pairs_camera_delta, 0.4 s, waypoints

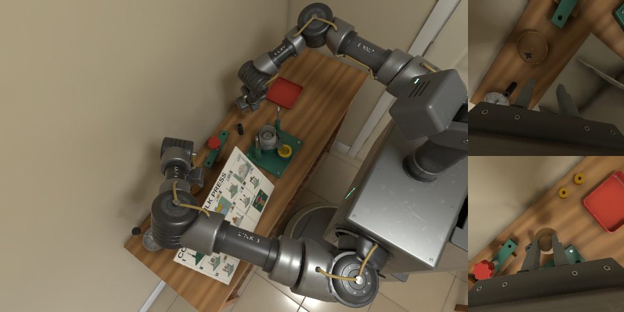R 59 -208 1192, -5 11 99, 88 -46 10, 23. L -148 102 1061, 12 41 91, 98 7 -16, 42. Base. Camera 1993, -11 -41 -91

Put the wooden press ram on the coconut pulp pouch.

R: position x=+43 y=+45 z=-103 rotation rx=-1.1 ry=-3.6 rz=-9.1 grip=-6 | L: position x=+0 y=+0 z=+0 | base forward=+0 left=+0 turn_left=+0.0
